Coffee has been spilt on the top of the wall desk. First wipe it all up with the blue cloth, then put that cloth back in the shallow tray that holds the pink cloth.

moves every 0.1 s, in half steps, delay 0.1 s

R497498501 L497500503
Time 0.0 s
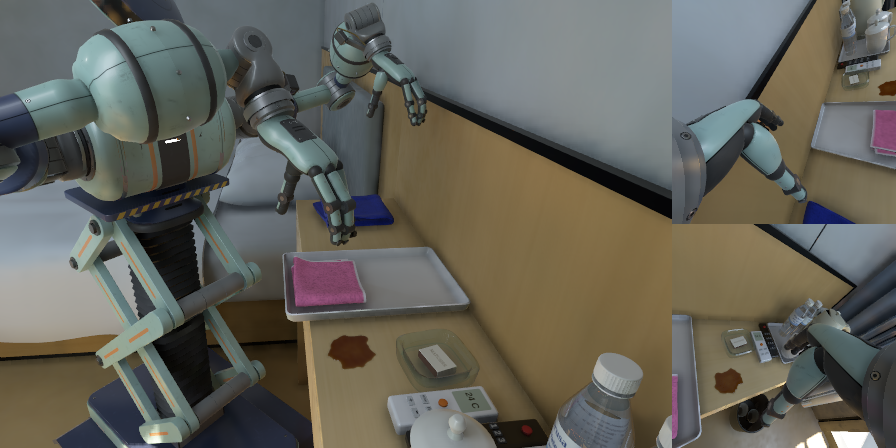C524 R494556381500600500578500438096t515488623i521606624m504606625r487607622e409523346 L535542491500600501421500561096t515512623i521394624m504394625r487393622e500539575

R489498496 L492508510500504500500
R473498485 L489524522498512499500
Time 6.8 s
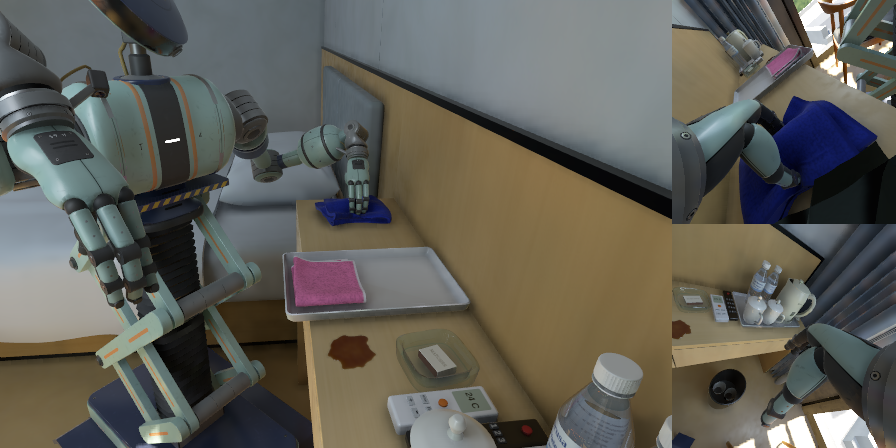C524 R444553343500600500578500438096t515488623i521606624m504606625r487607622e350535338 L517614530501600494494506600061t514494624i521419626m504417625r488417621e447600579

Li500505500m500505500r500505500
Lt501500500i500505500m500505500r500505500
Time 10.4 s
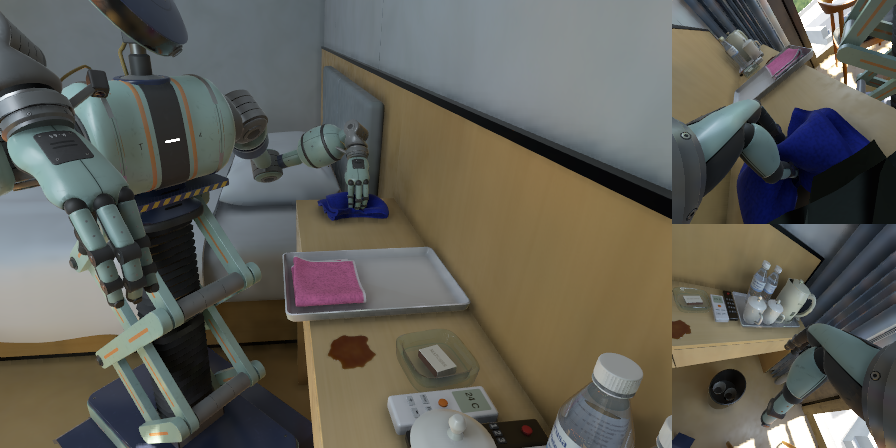C524 R444553344500600500578500438096t515488623i521606624m504606625r487607622e350535338 L517613530500600494494506600017t515486624i521454624m504453625r487451622e447600579

L497454501
L498438499m502514492
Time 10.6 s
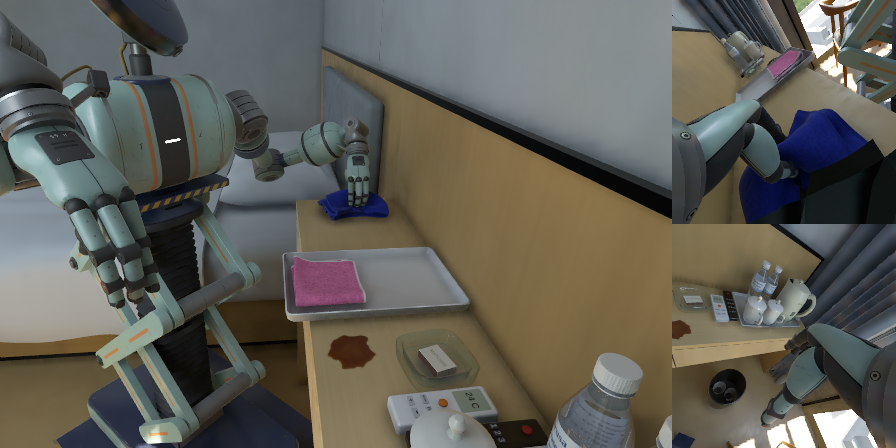C524 R445553344500600500578500438096t515488623i521606624m504606625r487607622e350535338 L517610530500600493494507600017t515485624i521454624m504453625r487451622e448599579

L500422494
L502412482
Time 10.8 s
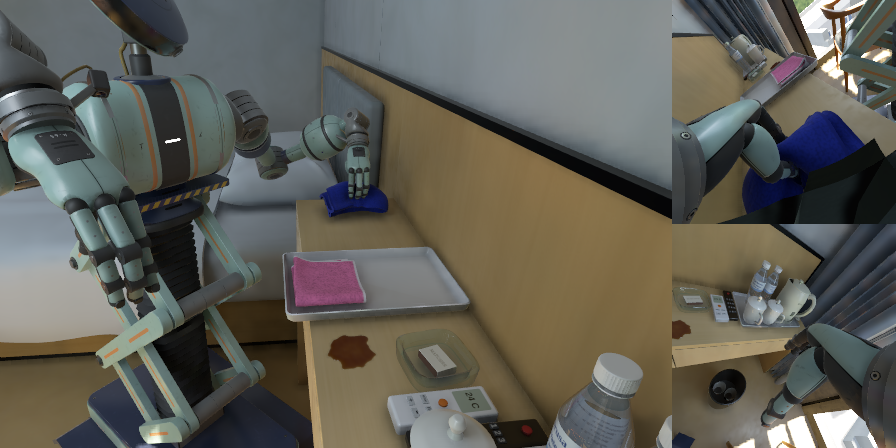C524 R444553344500600500578500438096t515488623i521606624m504606625r487607622e350535338 L517600529501600493494507600017t515485624i521454624m503452625r487451622e453596581

L506418462
R497500501 L510430444
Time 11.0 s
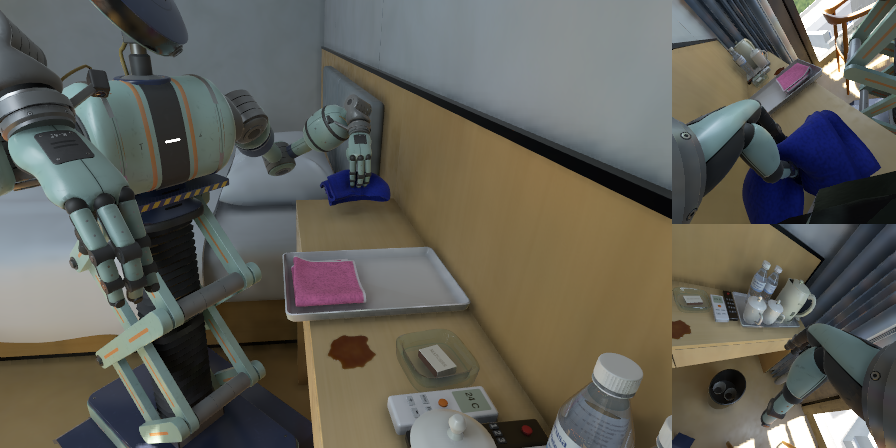C524 R445553344500600500578500438096t515488623i521606624m504606625r487607622e350535338 L518591525501600493494507600017t515485624i521454624m503452626r487451622e460593582

L513448435
L512464432
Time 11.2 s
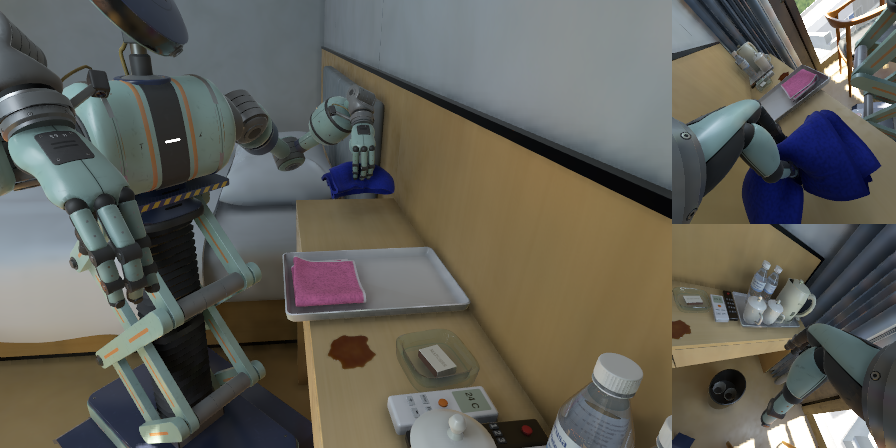C524 R444553344500600500578500438096t515488623i521606624m504606625r487607622e350535338 L519586520501600493494507600017t515485624i521454624m503452626r487451622e464590582

L509474442
L508482456
